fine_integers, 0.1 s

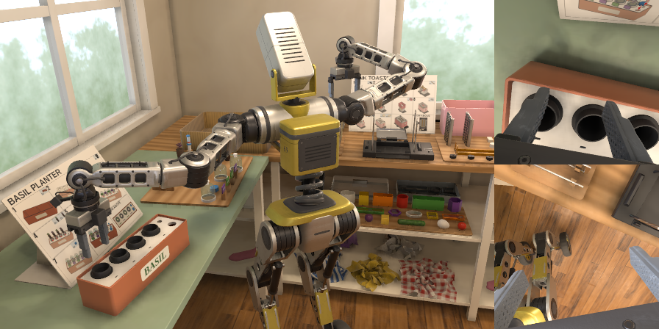R 281 -350 1116, 0 0 -100, 0 -100 0, 110. L -181 700 951, 0 0 -100, 70 -71 0, 58. Base. Camera -1264 641 1583, 87 -31 -39, -35 -93 -6
28107,-34961,111648,-31406,7,-12,11000,-18088,69956,95078,-29017,-11962,36,5832,0,0,0

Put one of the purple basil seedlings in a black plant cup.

28102,-34967,111636,-31400,5,-10,11000,-12812,69473,95267,-28967,-12113,49,5832,-12,-1,1
